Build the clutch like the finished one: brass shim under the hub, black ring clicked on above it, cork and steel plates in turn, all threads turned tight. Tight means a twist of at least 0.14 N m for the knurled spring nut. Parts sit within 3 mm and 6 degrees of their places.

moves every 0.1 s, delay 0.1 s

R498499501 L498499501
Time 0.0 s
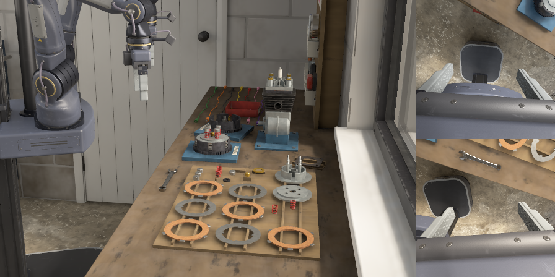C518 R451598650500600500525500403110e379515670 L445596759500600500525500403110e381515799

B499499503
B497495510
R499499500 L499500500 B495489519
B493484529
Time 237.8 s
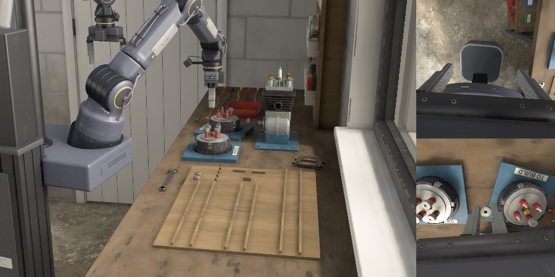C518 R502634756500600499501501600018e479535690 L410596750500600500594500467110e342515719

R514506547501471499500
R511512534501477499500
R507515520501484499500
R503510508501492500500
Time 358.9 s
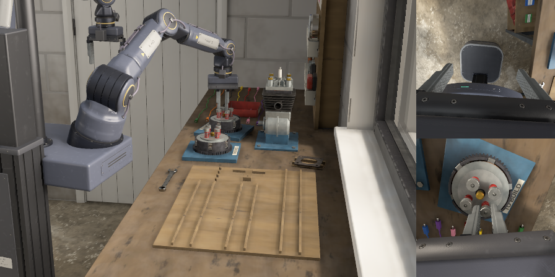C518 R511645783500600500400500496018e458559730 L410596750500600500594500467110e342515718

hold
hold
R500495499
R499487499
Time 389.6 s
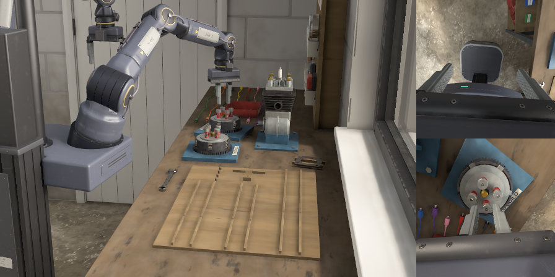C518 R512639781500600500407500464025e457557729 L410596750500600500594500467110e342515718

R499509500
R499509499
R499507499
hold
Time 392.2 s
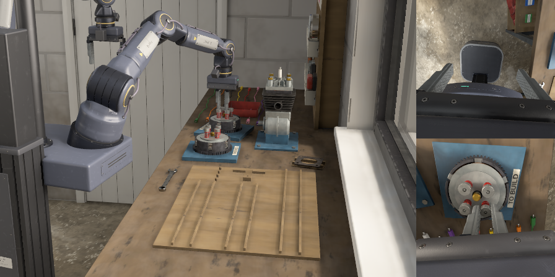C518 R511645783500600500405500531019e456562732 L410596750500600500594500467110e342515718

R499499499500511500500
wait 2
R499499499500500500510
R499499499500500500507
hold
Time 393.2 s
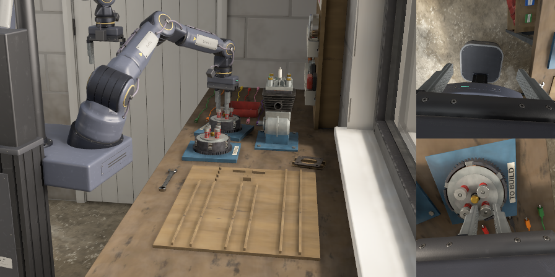C518 R511645783500600500411500546025e455562733 L410596750500600500594500467110e342515718

R499490499
R500483499501497500500
R501483499500480500500e500495497
R502487498500461500500
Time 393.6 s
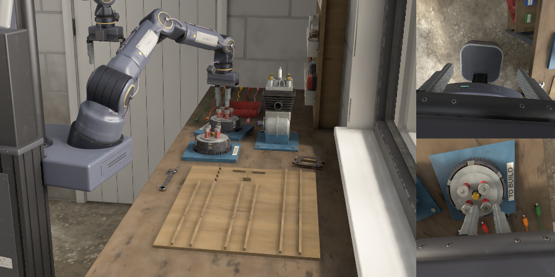C518 R511640783500600500409500541025e455560732 L410596750500600500594500467110e342515718

R504492497500451499500
R506494496500450499500
R507496495500450500500
R507498495500450500500
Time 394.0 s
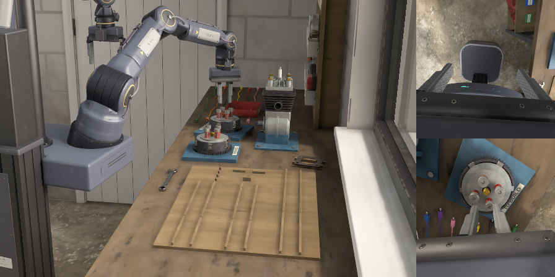C518 R514637782501600500404501473025e457558730 L410596750500600500594500467110e342515718

R507499496500449500500
R506500496500450500500
R506502496500450500500
R506503496500449500500
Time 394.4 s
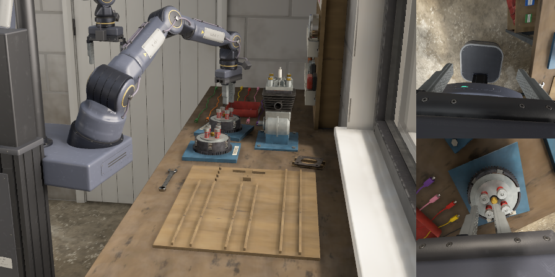C518 R517638780500600500446500416025e463557727 L410596750500600500594500467110e342515718

R505505496500449500500
R503507497500453500500e507505499
R501509498500471500500
R499509499
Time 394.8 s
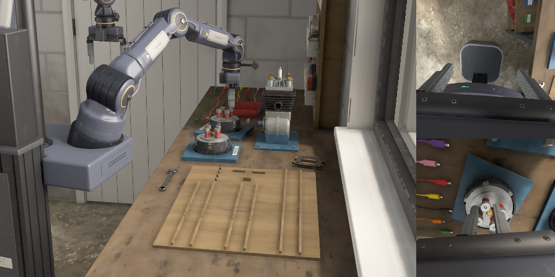C518 R519641779500600500513500401025e467557725 L410596750500600500594500467110e342515718

R498509499
R499508499
R499505500
hold
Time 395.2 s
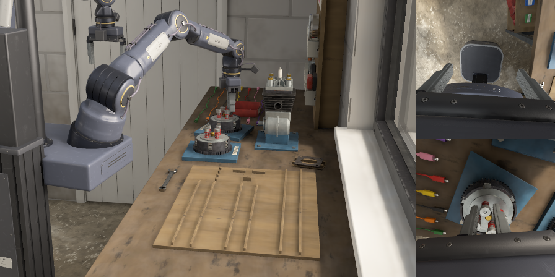C518 R519645779500600500517500401025e468559725 L410596750500600500594500467110e342515718

hold
hold
R499498499500500500475
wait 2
R499499499
hold
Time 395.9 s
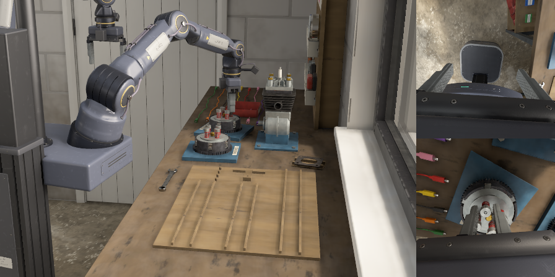C518 R519645779500600500517500401024e468559726 L410596750500600500594500467110e342515718

hold
R499499499500510499500
R499499499500527499500
R499499499500540500500
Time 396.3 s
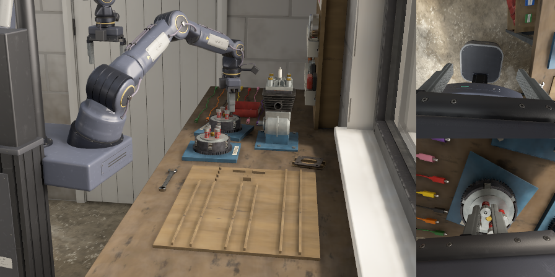C518 R519645779500600500511500401018e467559726 L410596750500600500594500467110e342515718

R499499499500545500500
R499499499500547500500
R499499500500546500500
R499499500500542500500
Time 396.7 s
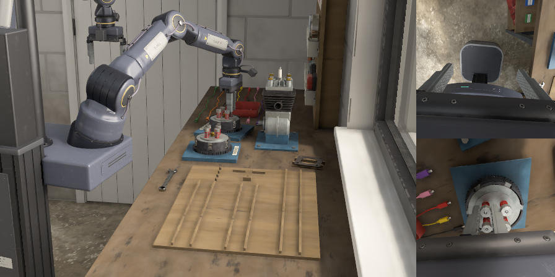C518 R519645779500600500452500412018e465560727 L410596750500600500594500467110e342515718

R499499500501536500500
R499499500501531500500
R499499500500529500500
R499499500500522499500
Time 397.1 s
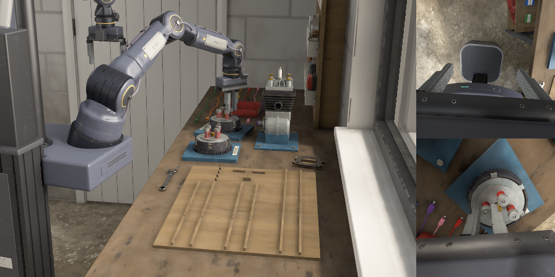C518 R519645779500600500413500450019e464561729 L410596750500600500594500467110e342515718

R500499499500511499500
R500499499
hold
hold
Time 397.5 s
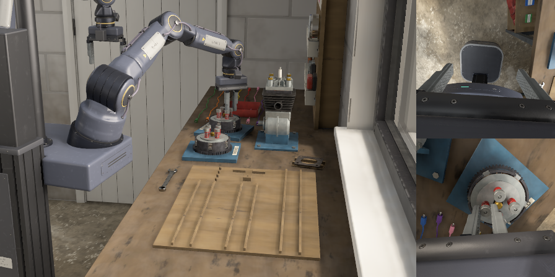C518 R519645779500600500405500469018e463562729 L410596750500600500594500467110e342515719

R500499499500500500510
R500499499500500500507
hold
hold
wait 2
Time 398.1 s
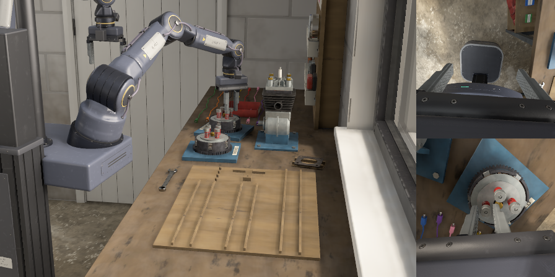C518 R519645779500600500405500469028e463562729 L410596750500600500594500467110e342515718

R498494499
R498486499
R491480497500496500500
R478481492500490500500
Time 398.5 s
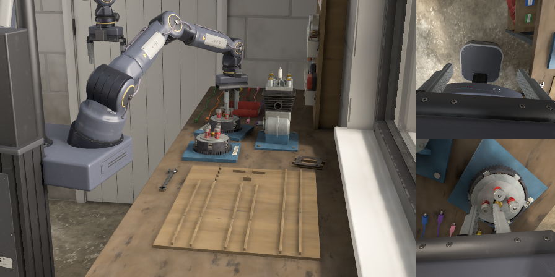C518 R519642779500600500405500469025e463561729 L410596750500600500594500467110e342515718

R470489490500487500500e476474495
R472503490500487500500e479483498
R482512493500491500500
R492512497
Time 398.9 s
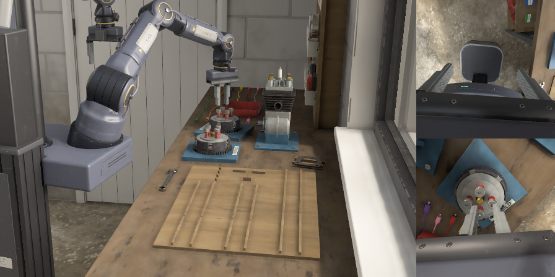C518 R509639775500600500411500454025e455551727 L410596750500600500594500467110e342515718

R498510499
R500510499
R499507499
hold
